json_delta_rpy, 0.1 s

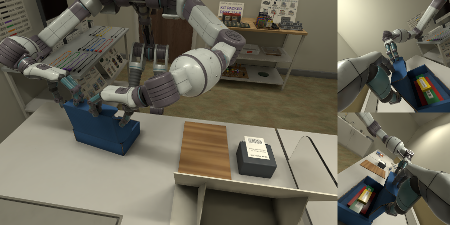R 753 -92 214, 14 39 -91, 14 90 40, 71, tips 21 9 154, 30 102 155, 5 99 153. L 804 83 213, -9 -39 -92, 5 92 -40, 73, tips 18 -9 153, 30 -102 155, 6 -102 155. Base. Camera 1353 363 681, -79 -11 -61, -16 99 3

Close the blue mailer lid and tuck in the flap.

{"right": {"position": {"x": 0.8, "y": 5.3, "z": 0.0}, "rotation": {"roll": 0.2, "pitch": 0.4, "yaw": -0.7}, "grip": 0.46, "thumb": {"thumb_x": 0.1, "thumb_y": 1.2, "thumb_z": 0.1}}, "left": {"position": {"x": -1.7, "y": -4.3, "z": 0.7}, "rotation": {"roll": 0.4, "pitch": -0.2, "yaw": 1.1}, "grip": 0.49, "thumb": {"thumb_x": 1.7, "thumb_y": -1.3, "thumb_z": -0.2}}}
